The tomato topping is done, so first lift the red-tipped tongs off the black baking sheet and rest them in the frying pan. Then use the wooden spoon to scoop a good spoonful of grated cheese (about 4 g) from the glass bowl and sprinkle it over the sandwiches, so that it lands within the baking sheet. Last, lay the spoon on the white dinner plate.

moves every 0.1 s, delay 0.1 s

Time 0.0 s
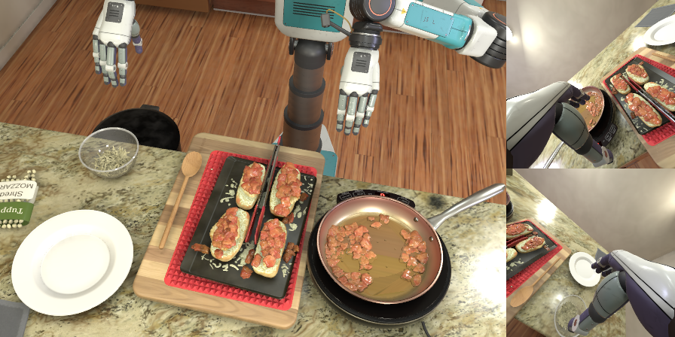C551 R435677468500600500479500402093t515490622i521603619m504605623r487605619l472601598e416680552 L550691448500600501521500598093t515510622i521397619m504395623r487394619l472398598e633672482

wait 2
Li501500500r500508502l500502501
Li502500500m501500500r500536501l501519507
Li502500500m502500500r501558485l504543503
Lr503561465l509561482
Lr504540462l509549468
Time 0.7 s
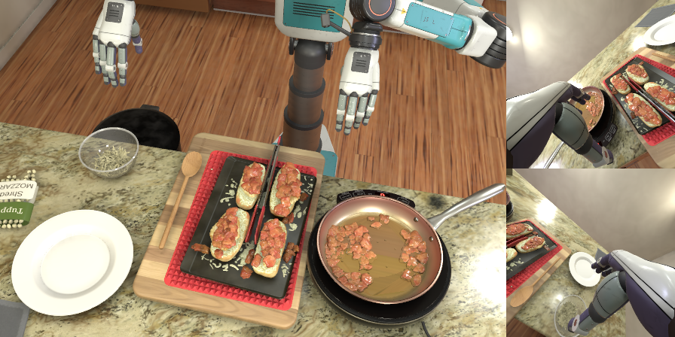C551 R435677468500600500479500402093t515490622i521603619m504605623r487605619l472601598e416680553 L550691448500600500521500598093t515510622i523397619m505395623r487441615l474428605e633672482

Lr503517471l507527470
Lr501503489l503508483
Lr500501495
Lr500501497
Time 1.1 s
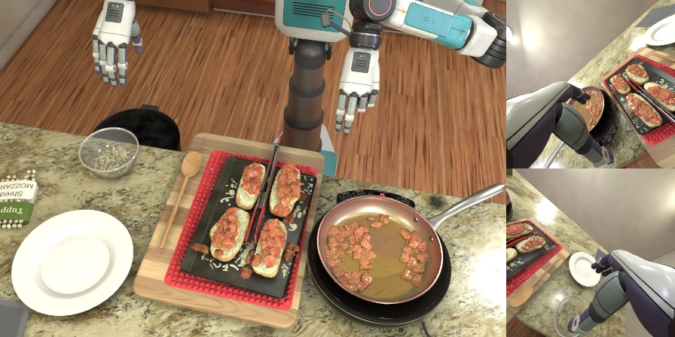C551 R435677468500600500479500402093t515490622i521603619m504605623r487605619l472601598e416680552 L550691448500600500521500598093t515510622i523397619m506395623r491468581l481467573e633672482

Ri501500500r500493502l500498501 Lr500501497l501500499
Ri502500500m501500500r500464501l501481507
Rm502500500r501442485l504457503
Rm502500500r503438464l509439482
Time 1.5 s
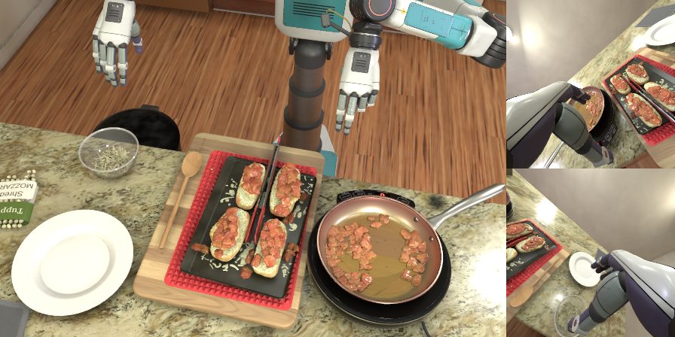C551 R435677468500600500479500402093t515490622i523603619m505605623r487572621l473582605e416680552 L550691448500600500521500598093t515510622i523397619m506395623r491468579l482468571e633672482

Ri501500500r504460461l509451468
Rr503483471
Rr501496487l503492483
Rl502498494
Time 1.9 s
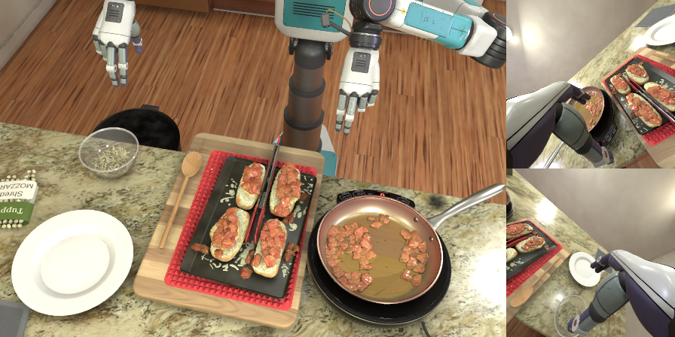C551 R435677468500600500479500402093t515490622i524603619m506605623r491532581l481533574e416680552 L550691448500600500521500598093t515510622i523397619m506395623r491468579l482468571e633672482

R502504499500496500500t500504500i500497501m500496500r500500497l502499497 L497502502498503499500t500496500i500503501m500504500
R505510496500490500500t500507500i500494502m500493500 L493506505495509497500t500493500i500506502m500507500
R507515493500486500500t500510500i500491503m500490500l501500499 L489509507493513495500t500490500i500509503m500510500
R508518492500484500500t500511500i500492502m500489500 L487510507492514495500t500489500i500508502m500511500
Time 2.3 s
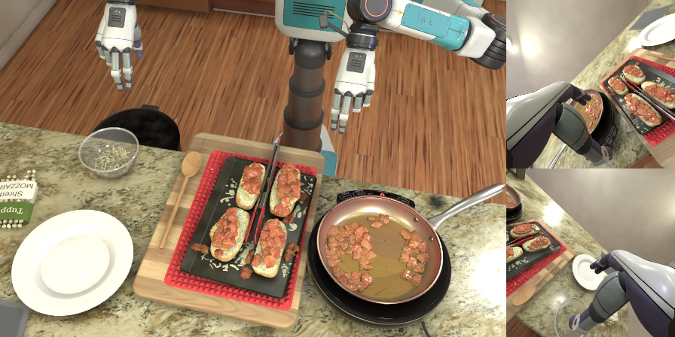C551 R437681466500600500492500400086t515497622i524598621m506599623r491532578l482532571e416682553 L548694449504600494533505594086t515503622i523402621m506402623r491468579l482468571e633673482

R509518491500483500500t500511500i500491502m500489500 L487510508492515495500t500489500i500509502m500511500
R509518492500482500500t500512500i500491501m500489500 L488511508491515495500t500488500i500509501m500511500
R509519492500482500500t500510500i500490501m500489500 L488511508491515495500t500490500i500510501m500511500
R509518492499483499500t500507500i500489500m500489500 L487511508492515495500t500493500i500511500m500511500
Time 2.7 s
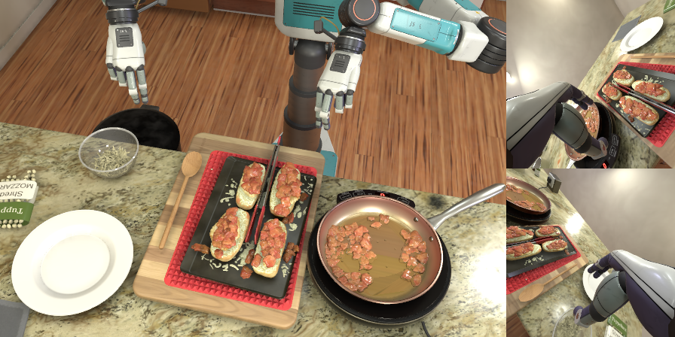C551 R441690462500600500519501402060t515510622i524586623m506585623r491532578l482532571e417686552 L542699452509597479554513583060t515490622i523414623m506415623r491468579l482468571e632675481

R509518491499483499500t500506500i500489500m500488500 L487511508492515495500t500494500i500511500m500512500
R509518491500483500500t500505500i500489500m500488500 L488511508492515495500t500495500i500511500m500512500
R509519492500483500500t500505500i500489500m500488500 L488511508492515495500t500495500i500511500m500505500
R509518492500482500500t500506500i500489500m500495500 L488511507491515495500t500494500i500505500m500505500
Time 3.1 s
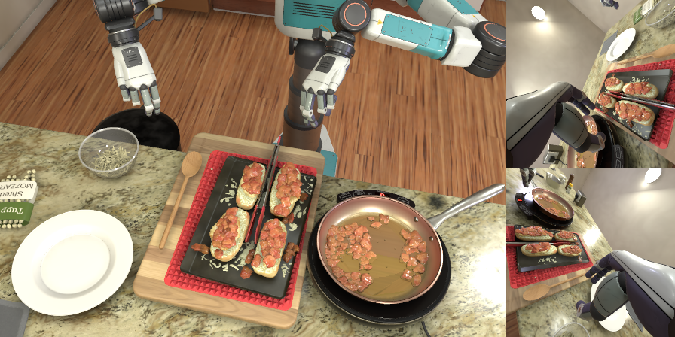C551 R445698458500600500545500411039t515517622i524573623m506570623r491532578l482532571e419690548 L536704454510593464573517566040t515483622i523427623m506429623r491468579l482468571e631678481

R509518492500482500500t500507500i500495500m500495500 L488511508491515495500t500493500i500504500e500502500
R509518492500483500500t500508500i500496500 L488511508492515495500t500493500
R509519492500483500500t500509500 L489511507492515495500t500493498i500506499m500506498r500501497l500500499
R509518492500483500500t500505500 L489511507492515495500t500499500i501500500m501500500r500500499l500499500
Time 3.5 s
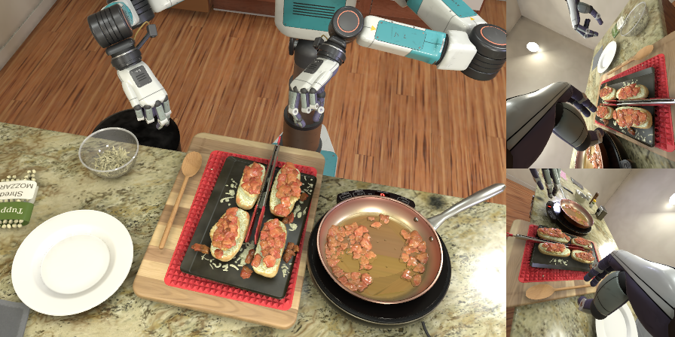C551 R449707454500600500567500426025t515526622i524566623m506565623r491532578l482532571e423694542 L531708457507586450588518544028t515475622i523432623m506432623r491468579l482468571e631680481

R509519492500483500500t500502500i500498500m500499500 L489511508492515495500t500498500i501500500m501500500
R509519491499482500500t500505498i499497499m500497499r500499498l501500499 L489511508491515495500t500500501i500498501m500497501l500500501
R509520492500482500500t500502500i500500499m501500500r500499500l501500500 L489511507491515495500i500499500
R509521492500483501500i500501500m500501500 L489512507492515495500
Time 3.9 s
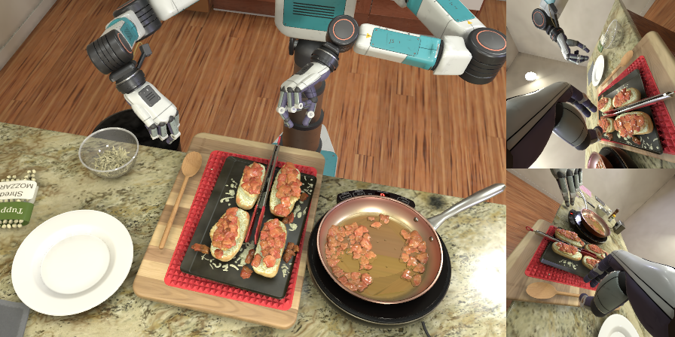C551 R453716450501600500585499447018t515531621i523563622m506564623r491531578l482532570e428697535 L525713460501578438597515520027t515474622i524431623m506431623r491468578l481468570e630683481

R509523491500483501500l500500501 L488513507492515495500l501500500
R509526491500483500500 L488514507492515495500
R508531493500484500500 L489516507492515495500
R506535494500487500500 L489519507491515495500e498502499
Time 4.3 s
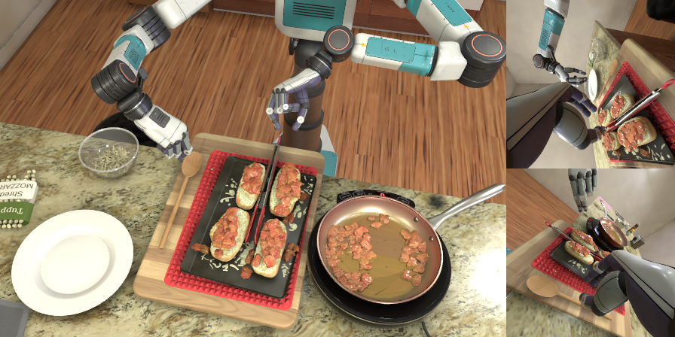C551 R456728446500600500596500471020t515530622i524565623m506565623r491531578l481532571e434700527 L520720463491570429600508496028t515474622i524431623m506431623r491468578l482468570e629685481

R504531496500492500500 L490524507492514495500e497507500
R502521499 L491530506493512496500e497513501
R501511500499499501500 L495529504496508497500e498515502
R500504501 L498521502498504499500e500513503
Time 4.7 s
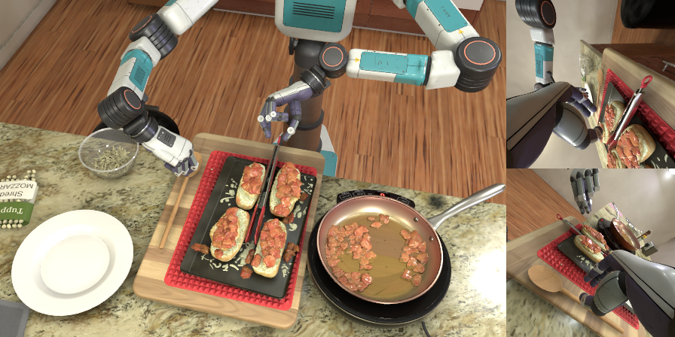C551 R458739445500600500598500479020t515530622i524565623m506565623r491531578l481532571e437703526 L516732465483563425597500478028t515474622i524431623m506431623r491468578l482468570e628690481

R500500501500500500500 L499512501
L500504501
hold
R500499500
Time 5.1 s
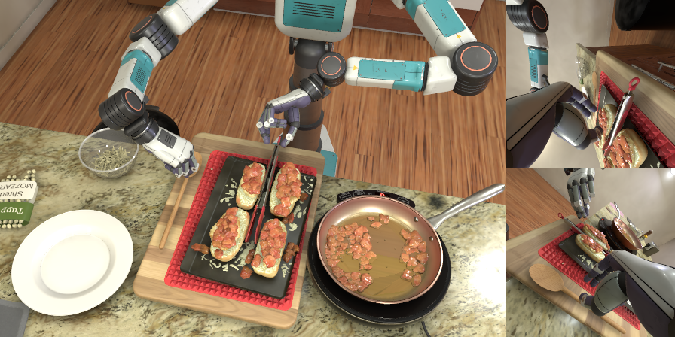C551 R458739445500600500598500479020t515530622i524565623m506565623r491531578l481532571e437703526 L515735465482563424597500476028t515474622i524431623m506431623r491468578l482468570e628692482

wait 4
R500498501
hold
hold
R500502500 L500501501
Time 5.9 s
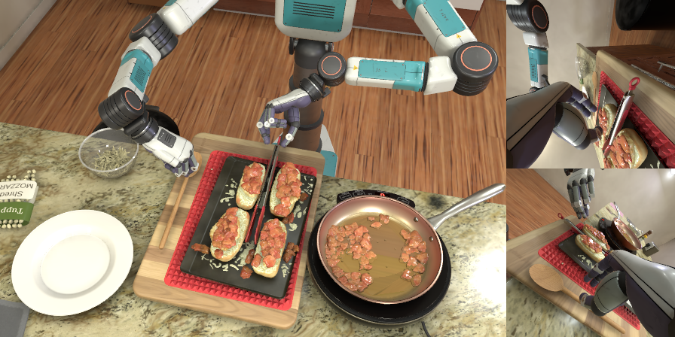C551 R457738446500600500598500479020t515530622i524565623m506565623r491531578l481532571e437703526 L515735465482563424597500477028t515474622i524431623m506431623r491468578l482468570e628692482

R501512500 L500509501
R502522500 L500518502
R501526500 L499524502
R501525500 L499524502
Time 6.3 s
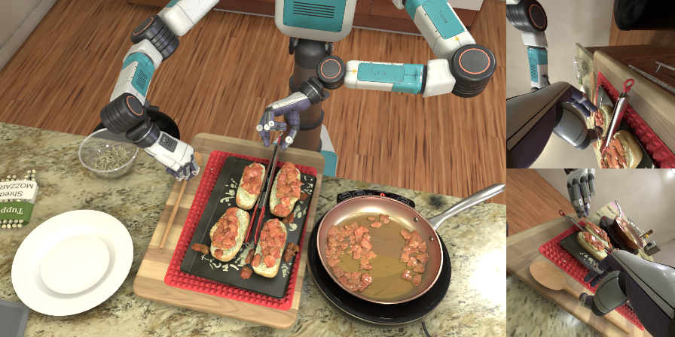C551 R458745445500600500598500479020t515530622i524565623m506565623r491531578l481532571e439706526 L515740465482563424597500477028t515474622i524431623m506431623r491468578l482468570e627697483

R501518500 L500520501
R500512500 L500516500
R500509500 L500513501
R500509500 L500511501
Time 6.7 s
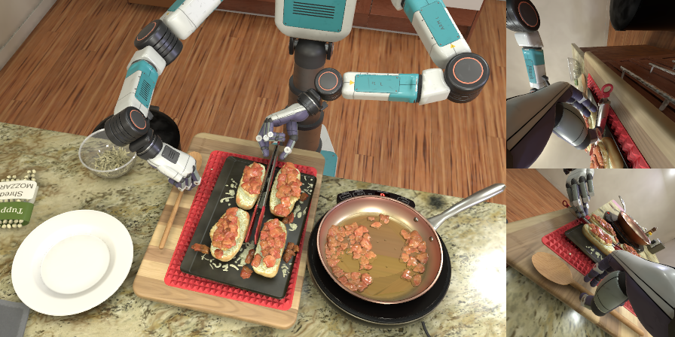C551 R458753445500600500598500479020t515530622i524565623m506565623r491531578l481532571e440708526 L515749466482563424597500477028t515474622i524431623m506431623r491468578l482468570e627703485

R500505501 L500506501
hold
L501500500
hold
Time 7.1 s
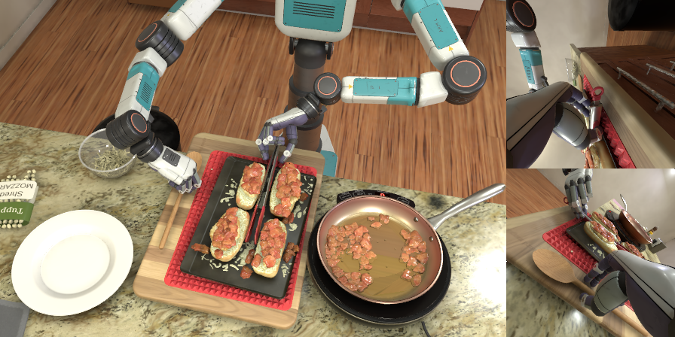C551 R458754445500600500598500479020t515530622i524565623m506565623r491531578l481532571e440709526 L515751466482563424597500477028t515474622i524431623m506431623r491468578l482468570e627704485

L500500500
hold
Rt500500499
hold
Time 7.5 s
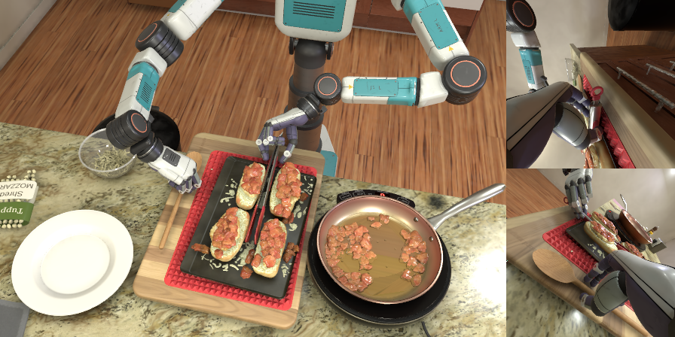C551 R458754445500600500598500479020t515530622i524565623m506565623r491531578l481532571e440709526 L515752466482563424597500477028t515474622i524431623m506431623r491468578l482468570e627704485

L499500499
hold
R500501500 L500499500
Rm501500500
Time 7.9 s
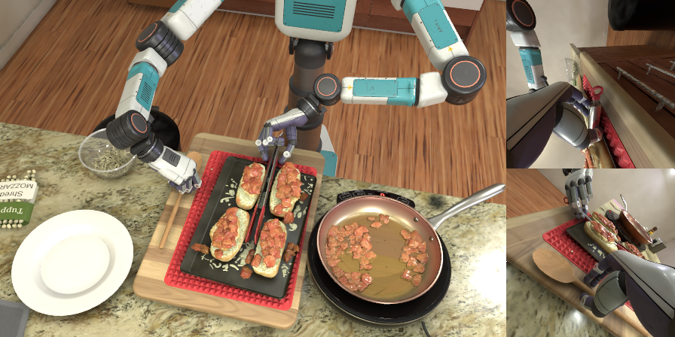C551 R458755445500600500598500479020t515530621i524565623m506565623r491531578l481532571e440709526 L515752465482563424597500477028t515474622i524431623m506431623r491468578l482468570e627704485

Rt500501501
R500500501t500502501i500497500m500498500 Lt500496500i500502500m500504500
R500498501t500501500i500498500m500499500r500500499 Lt500494500i500504500m500505500
R498498501t501507498i500495499m500496499r500500497l501500498 Lm500505500
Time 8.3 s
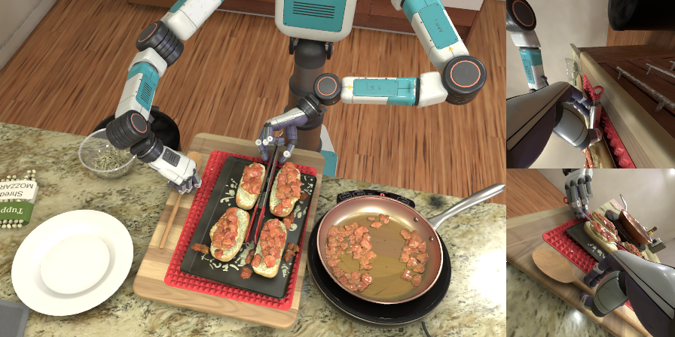C551 R458754445500600500598500479019t515530622i524564623m506564623r491531578l481532571e440709526 L515752465482563424597500477025t516472622i524432623m506433623r491468578l482468570e627704485

R495498501500501500500t501511496i499493499m500494498r500499496l502499496 Lt499495500i500504500m500505500
R492499502500503500500t501511497m499494498r500499496 L500499501t499495500i500504500m500505500
R492499502500503500500t499496502i500502501m500501501r500500501l500501502e494497505 Lt500500499i500504500m500501500
R492499502500503500500t500496502i500502501m500502501 Lt500500499i500504499
